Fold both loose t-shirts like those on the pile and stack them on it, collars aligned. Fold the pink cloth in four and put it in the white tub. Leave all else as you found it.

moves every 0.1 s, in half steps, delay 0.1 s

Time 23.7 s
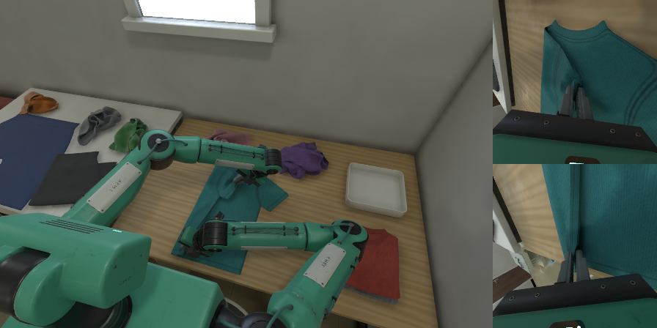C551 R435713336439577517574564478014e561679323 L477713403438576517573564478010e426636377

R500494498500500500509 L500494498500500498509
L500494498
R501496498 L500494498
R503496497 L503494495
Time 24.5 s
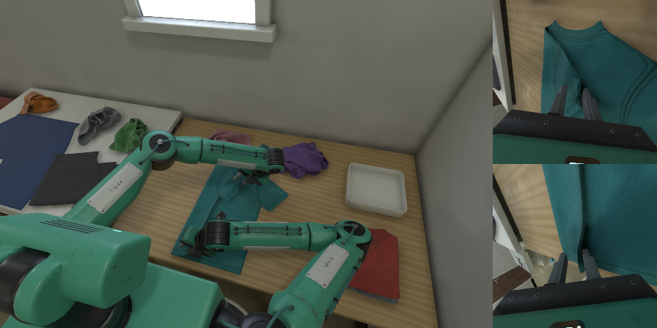C551 R438712335438577517574564478028e563678321 L480711402438577517574564478028e428636376

R525496492 L526496489
R525496492 L522496490
R527496491500500498503 L520494491502500500503
R527490491498500492500 L516492492500500494500
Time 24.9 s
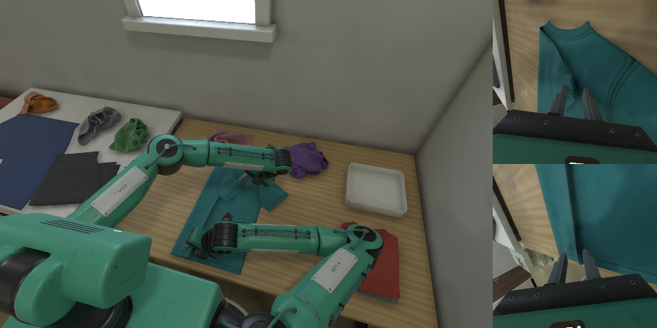C551 R443711333438577517574564478028e568676317 L486711400438577517573564478028e434638373

R529484493496500484500e510460508 L513486493497502486500
R531478492495500481500e506448515 L508476492496502483500
R533470494495500479505 L508468490496500483505
R538464495495500479500 L507462486496500483500
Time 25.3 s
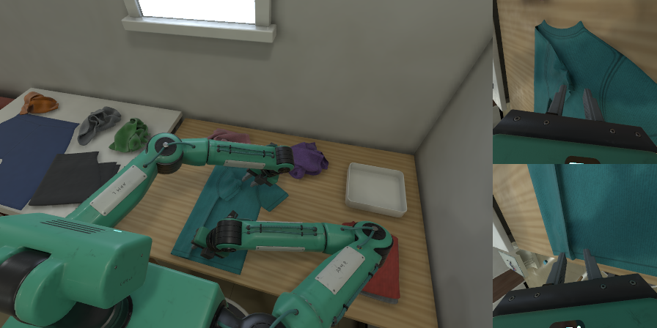C551 R450708332446583515579556477031e571669317 L489708398444582516578558477031e432636374

R540458494495500479500 L505458486496500483500e474468513
R542452494495500479500 L502454485496500483500
R540454494495500481500 L500452485496498484500
R524470496497500488500 L499468490498500490500
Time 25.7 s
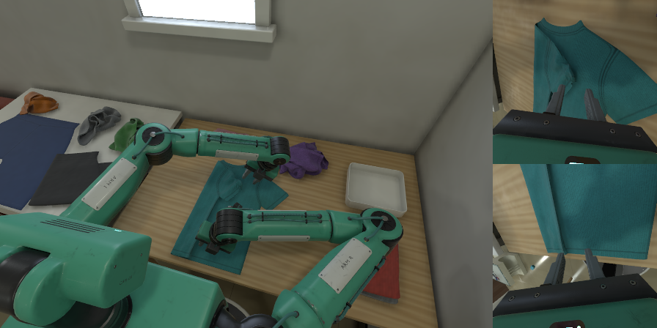C551 R459699331459590512587543475036e573656319 L491699396455588513585547475036e426629377

R506488499499500496503 L499488496499500496503
hold
R498500500
hold
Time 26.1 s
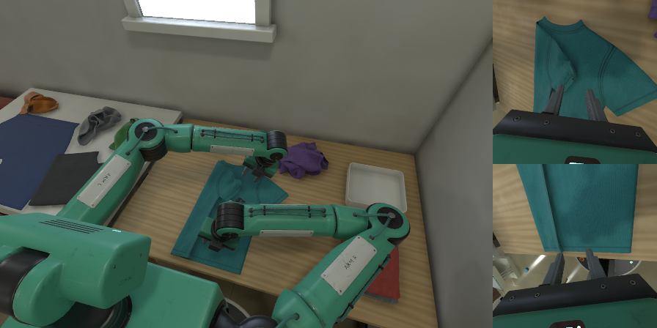C551 R462695330464593511589538474039e574651319 L491695395460591512587542475039e423627378

hold
hold
R498500499 L498500499
Re501496498 Le506498499
R498500499e501494498 Le506494499
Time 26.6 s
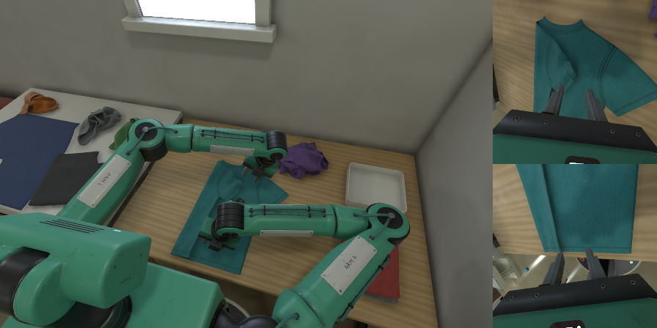C551 R462696330464593511589538474039e574651319 L491696395459591512587542475039e423627378

Re501494496 Le506492500
Re500494494 L498500499500500500500e508494500
Re502490493 Le508490500
Re502492493 Le506490500
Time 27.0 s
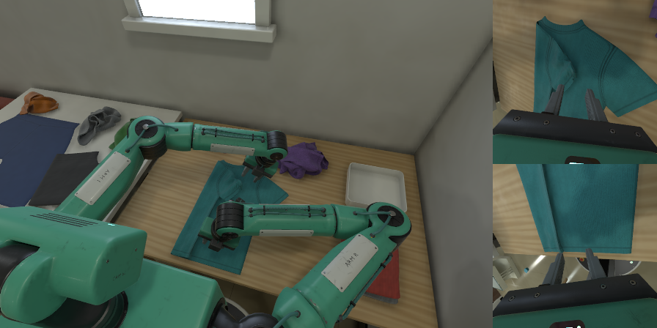C551 R462695330464593511589538474039e574650319 L491696395459590512587543475039e424624378

Re502492491 Le506492500
Re502490491 Le508490500
Re502488491 L500498498e508488498
Re500488492 L500498498e508490498
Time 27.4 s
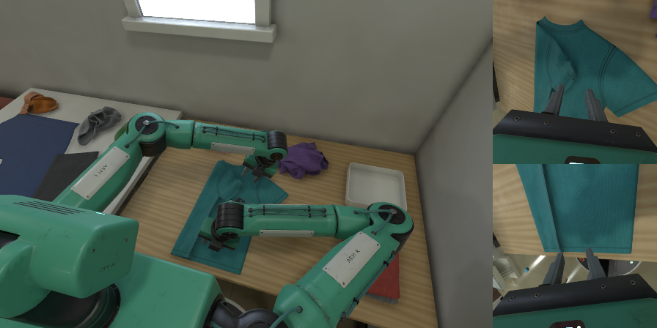C551 R462696330464593511589538474039e574648317 L491696395459590512587543475039e425621378

Re500488492 Le506490499
Re500488492 Le506490499
Re500488492 Le506490499
R498498499e500488492 Le506490499
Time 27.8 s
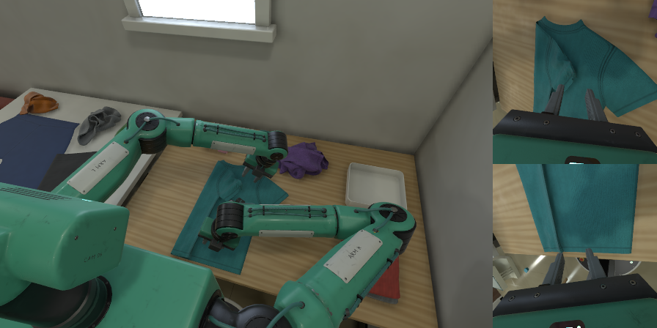C551 R462696330464593511589538474039e574645316 L491696395459590512587543475039e426618378

Re499488490 L498496499e507490496
Re499484490 Le507488496
R498498499e500482492 Le507488496
Re500488494 Le507492496
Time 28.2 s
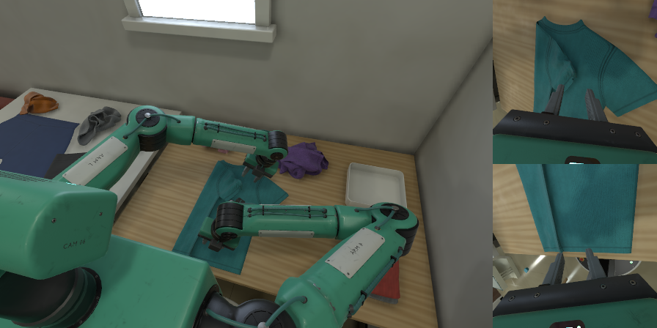C551 R462696330464593511589538474039e574642314 L491696395459590512587543475039e427615377

hold
hold
hold
hold
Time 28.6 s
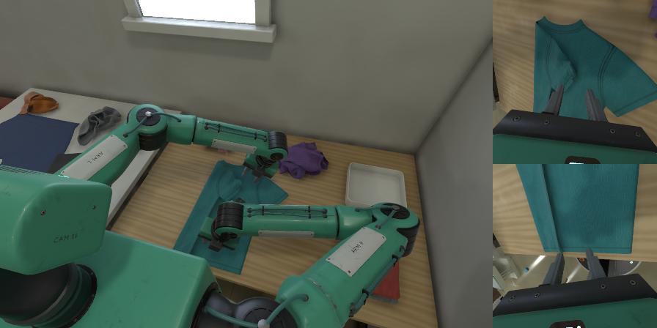C551 R462696330464593511589538474039e574641314 L491696395459590512587543475039e427614377

hold
L498496499
R504496499 L494496500
R535494501499500494500 L475492498499500494500
R569494503497500488500 L456486497498500490500
R583492504497500486500 L445484493497500488500
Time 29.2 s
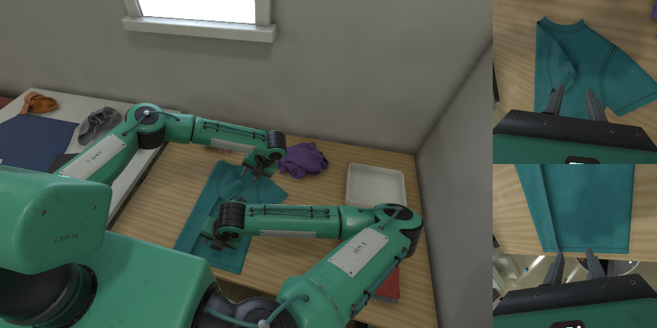C551 R466695331465593510589536474039e576639312 L490695395460591512587542475039e424613379

R582492506497500486500e546456445 L448486488495500489500
R581492510497500486500e539456449 L451486488495500489500
R578494513497500486500e530462455 L455488485495500489500
R572496515497500486500 L458490482497500488500
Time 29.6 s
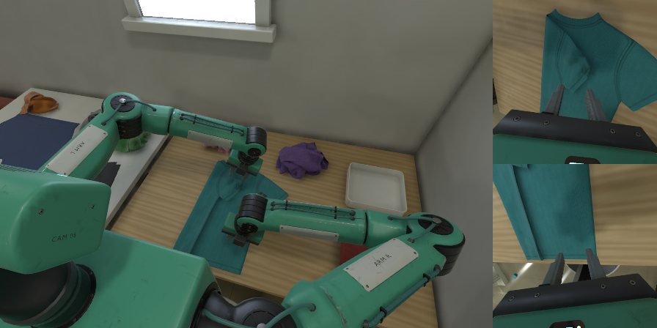C551 R484694332474596508592527473039e585630300 L479692393468594510591533473039e409609385

R566496516497500486503 L462490479497500488500
R559494520497500486500 L465492476495498489500
R553494522497500486500 L471494474495500489500
R544496526497500486500 L476496471495500489500
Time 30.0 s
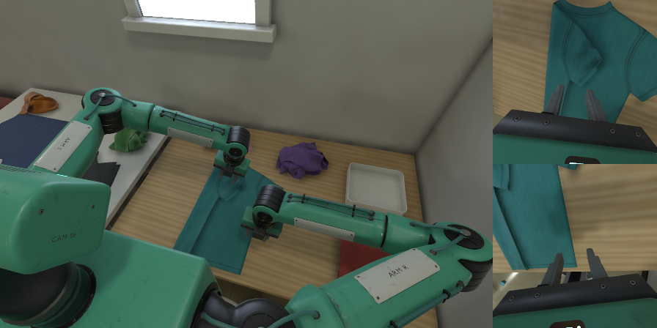C551 R499693336483598505595517473042e590625292 L471691389477597507593524473039e396607388

R538498529497500486500 L481496468498500490500e468498504
R531498533498500490500 L484498463498500492500e476494502
R528498536499500494500e497488511 L490500459496500493500
R527500541499500496500 L494502452496500493500
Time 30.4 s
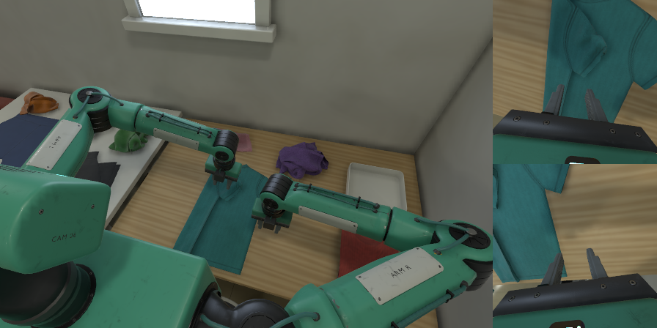C551 R508693342492600502596509472042e590623292 L467690382484599505595517472039e388606389

R526500545501500496500 L496500445499500494500
R524502546501500496500 L495504441499500494500
R524498547499500496500 L499504438499500494500
R525500549499500496500 L500506436498500492500
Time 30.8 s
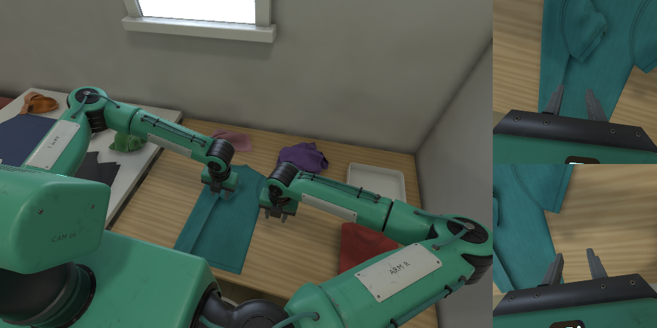C551 R514693352494600502596506472042e589621295 L467691371489599504595512472039e387607390

R523502550 L504506435498500492500
R520502548501500496500 L504506435497500495500
R520502547e485494529 L506506435497500495500
R518502545499500496500 L509508436498500492500
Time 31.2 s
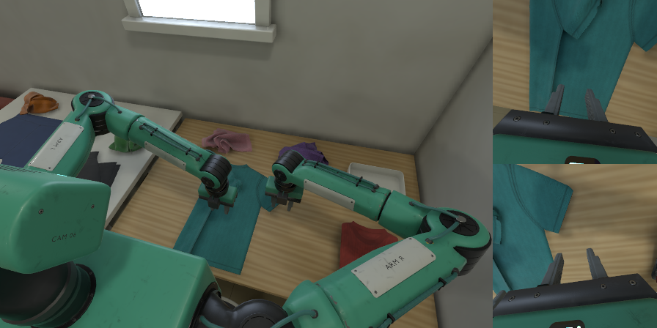C551 R520694362497600501596503472042e587621299 L467692357494600502596507472039e389610389

R515502544499500496500 L508508440498500492500
R512502540 L509508446499500494500e526514496
R511502536501500496500 L510508450499500494500e526510496
R508504531 L511510454
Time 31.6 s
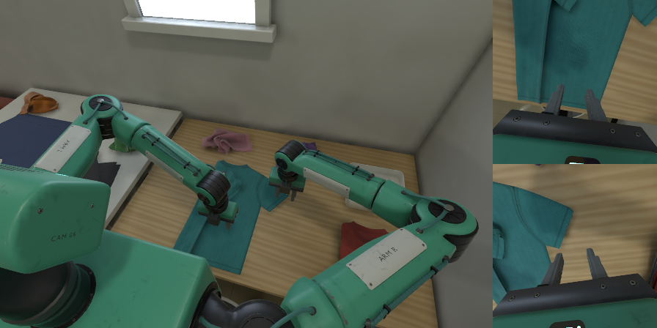C551 R524695372499600500596501472042e585620304 L470694345498600500596502472039e394613389

R503508530 L512512456
R503512528 L513514460
R502514526 L515516461
R500518525 L517518463
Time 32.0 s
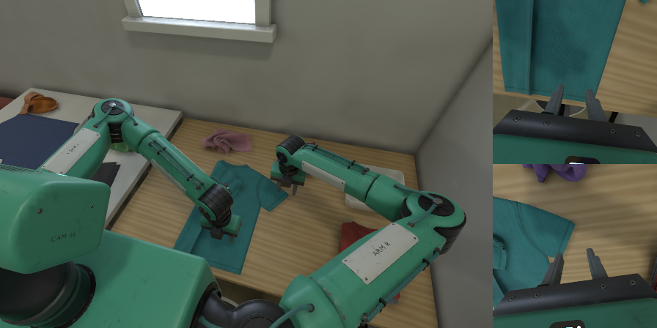C551 R526697379500600500596500472042e582621308 L473697335500600500596500472039e401616387

R498520525 L518520465
R496520524 L520522464
R495522522 L521522468
R492524518 L523522469
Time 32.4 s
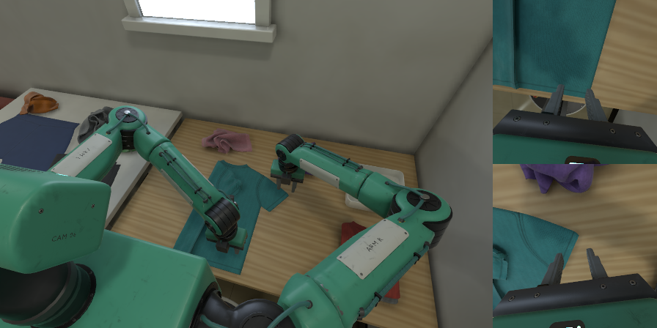C551 R526702385500600500596500472042e579624312 L477702328500600500596500472039e409621384

R489524515 L522522472
R492512510 L512514483
hold
R498498499
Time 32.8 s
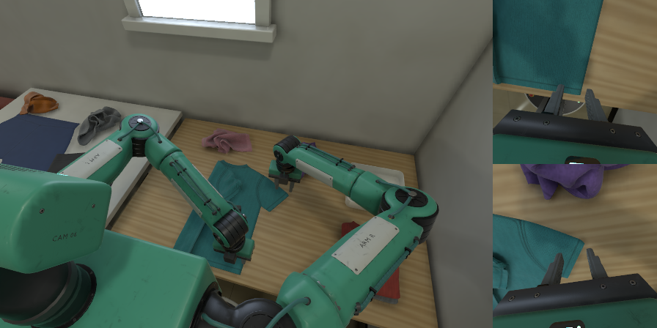C551 R525707388500600500596500472042e576627315 L482707322500600500596500472039e416625381

hold
R500500498 L500500498
R501508496 L500508498e502500500
R502518493500502500500e497508503 L500520498
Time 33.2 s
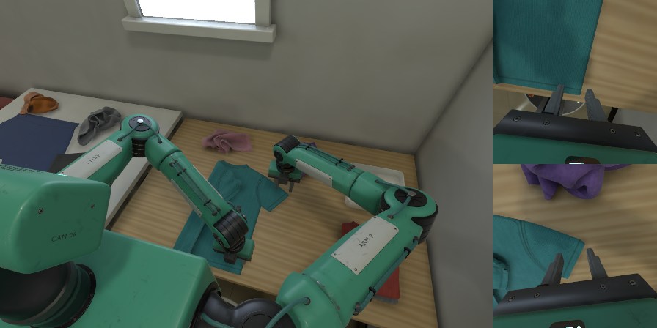C551 R525707388500600500596500472042e576627315 L482707322500600500596500472039e416625381

R502522493e497508503 L502522500
R501522496e495512503 L500522498
R500520498e495512503 L498520499
R498516499e493510506 L498518499
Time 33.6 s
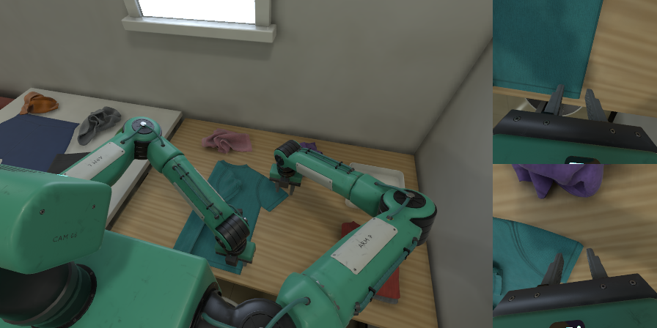C551 R526712387500600500596500472042e576629315 L482711322500600500596500472039e417627381

R498516499e493510506 L500516498
R498514499 L500514498
R498508499 L498510499
hold
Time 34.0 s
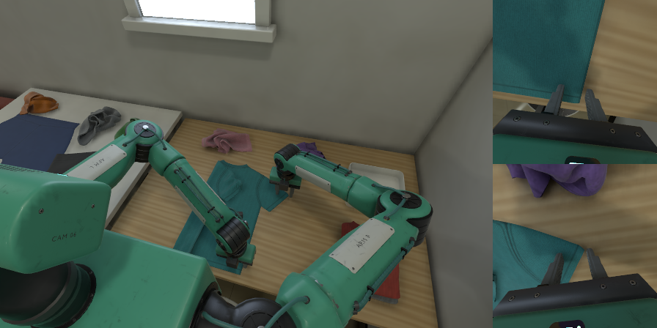C551 R526716387500600500596500472042e576630315 L482715322500600500596500472039e417630380

hold
hold
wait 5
R498500499 L498502500
R498504499 L498504500
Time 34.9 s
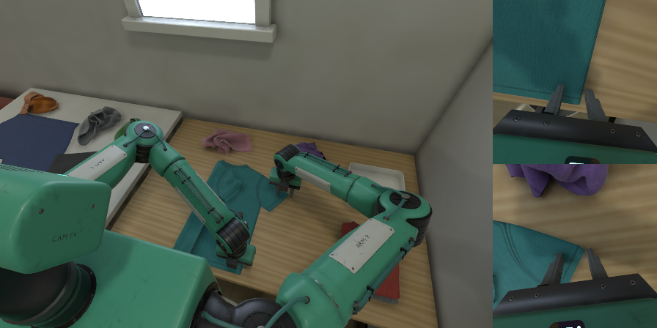C551 R525716387500600500596500472042e575631315 L482716322500600500596500472039e417630380

R498506499 L498504499
R500504500 L500504498
R500504500 L500504498
R498504499 L498504499
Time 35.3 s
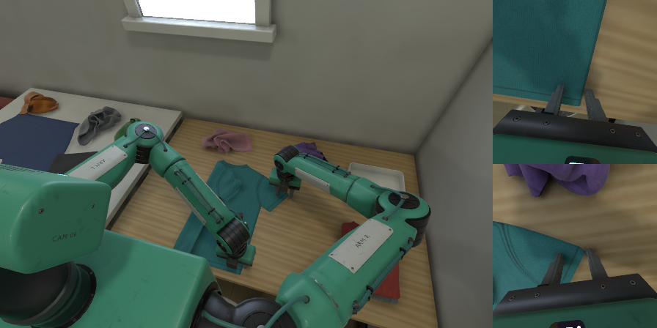C551 R526717387500600500596500472042e575631315 L482717322500600500596500472039e417631380

R498504499498500500500 L498504499
L498504499
R498504499500500500500 L498506499
R498504499500500500494 L498506499500500498495
